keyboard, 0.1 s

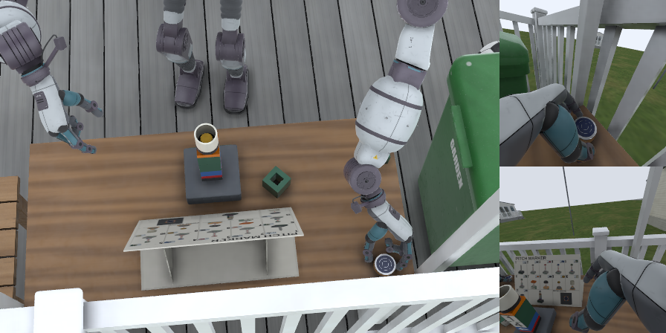R -380 1464 657, 59 81 -5, -9 0 -100, 48, tips 21 11 154, 21 105 155, 9 54 92. L 345 1778 417, -16 77 -62, -97 1 26, 39, tips 22 -18 153, 21 -99 155, 8 -54 93. Camera 1804, -1 93 36, 100 1 0

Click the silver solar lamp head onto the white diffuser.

L> d1 s1 x22 thumb 0 1 0
